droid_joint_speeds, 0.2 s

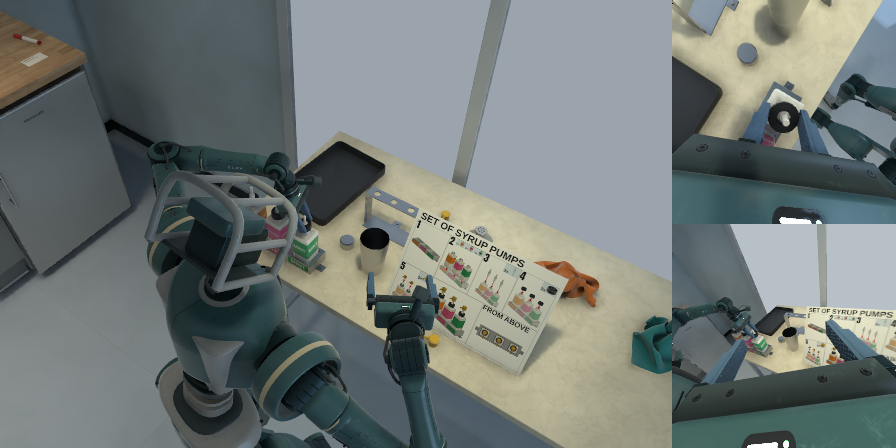R joints 29 56 32 143 -76 78 16, 320 -211 444, 64 73 -23, 75 -67 -3, 110. L joints 92 72 -91 120 -85 70 -9, 417 244 168, 18 -30 -94, -84 -54 1, 39. Torso joints 383. Base. Camera -266 -681 1420, 44 51 -74, 77 -64 1

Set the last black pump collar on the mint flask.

[0.00, 0.00, 0.00, 0.00, 0.00, 0.00, 0.00, 0.00, 0.00, -0.01, 0.00, -0.02, 0.00, 0.00, -0.01, 0.53, 0.000, 0.000, 0.000, 0.00]
